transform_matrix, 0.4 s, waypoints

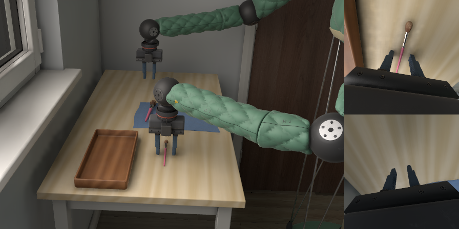R 756 -510 72, 0 1 -100, -98 20 0, 29. L 749 49 13, 0 0 -100, -99 17 0, 41. Base. Camera 906 1175 677, -14 -90 -42, -99 14 3
right matrix: -0.199 -0.980 0.000 0.756 -0.980 0.199 0.006 -0.510 -0.006 0.001 -1.000 0.072; gripper: 0.029
left matrix: -0.168 -0.986 0.001 0.749 -0.986 0.168 -0.001 0.049 0.001 -0.001 -1.000 0.013; gripper: 0.041
base: 0.000 0.000 0.000

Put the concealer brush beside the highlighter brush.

right matrix: -0.201 -0.979 0.004 0.755 -0.979 0.201 0.003 -0.511 -0.004 -0.003 -1.000 0.072
left matrix: -0.167 -0.986 0.002 0.749 -0.986 0.167 0.000 0.049 0.000 -0.002 -1.000 0.014; gripper: 0.001
base: 0.000 0.000 0.001
